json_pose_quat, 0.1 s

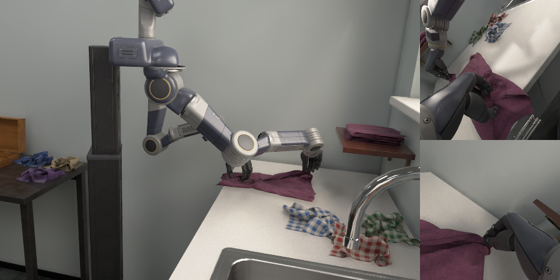R 664 -46 967, 14 26 -95, 46 84 30, 0, tips 15 42 126, 22 51 126, 2 49 126, -13 47 121, -28 49 110. L 386 -26 929, 5 -4 -100, -71 70 -6, 36, tips 15 -22 124, 21 -74 125, 4 -73 125, -12 -68 122, -28 -70 109. Base. Camera 12 -1367 1442, 18 95 -25, 98 -18 5
{"right": {"position": [0.664, -0.046, 0.967], "rotation": [0.038, 0.243, 0.958, 0.147], "gripper": 0.000, "thumb": [0.015, 0.042, 0.126], "index": [0.022, 0.051, 0.126], "middle": [0.002, 0.049, 0.126], "ring": [-0.013, 0.047, 0.121], "little": [-0.028, 0.049, 0.110]}, "left": {"position": [0.386, -0.026, 0.929], "rotation": [0.013, -0.385, 0.922, -0.028], "gripper": 0.036, "thumb": [0.015, -0.022, 0.124], "index": [0.021, -0.074, 0.125], "middle": [0.004, -0.073, 0.125], "ring": [-0.012, -0.068, 0.122], "little": [-0.028, -0.070, 0.109]}, "base": [0.000, 0.000, 0.000]}

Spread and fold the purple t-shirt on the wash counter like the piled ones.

{"right": {"position": [0.660, -0.062, 0.970], "rotation": [0.050, 0.241, 0.949, 0.198], "thumb": [0.021, 0.087, 0.100], "index": [0.018, 0.026, 0.113], "middle": [0.006, 0.036, 0.118]}, "left": {"position": [0.385, -0.025, 0.927], "rotation": [0.012, -0.385, 0.922, -0.023], "gripper": 0.035, "thumb": [0.015, -0.023, 0.124], "index": [0.021, -0.073, 0.125], "middle": [0.004, -0.074, 0.125], "ring": [-0.013, -0.068, 0.122], "little": [-0.027, -0.070, 0.109]}}
